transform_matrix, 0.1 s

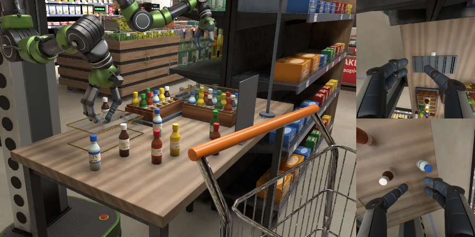R 478 -298 985, -6 -15 -99, -37 -92 16, 32, tips 0 -25 145, 12 24 147, -12 24 147. L 483 618 1101, -15 5 -99, 93 -34 -16, 32, tips 0 26 145, 12 -24 147, -12 -24 147. Base. Camera 1004 -1033 1283, -35 88 -32, 93 37 3
right matrix: 0.928 -0.367 -0.060 0.478 -0.372 -0.916 -0.149 -0.298 0.000 0.161 -0.987 0.985; gripper: 0.032; thumb: 0.000 -0.025 0.145; index: 0.012 0.024 0.147; middle: -0.012 0.024 0.147
left matrix: 0.345 0.927 -0.150 0.483 0.939 -0.341 0.051 0.618 -0.003 -0.159 -0.987 1.101; gripper: 0.032; thumb: 0.000 0.026 0.145; index: 0.012 -0.024 0.147; middle: -0.012 -0.024 0.147
base: 0.000 0.000 0.000

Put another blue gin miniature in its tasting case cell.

right matrix: 0.904 -0.422 -0.068 0.486 -0.428 -0.891 -0.155 -0.340 0.004 0.169 -0.986 0.970
left matrix: 0.345 0.927 -0.150 0.483 0.939 -0.341 0.052 0.618 -0.004 -0.159 -0.987 1.101; gripper: 0.033; index: 0.012 -0.025 0.147
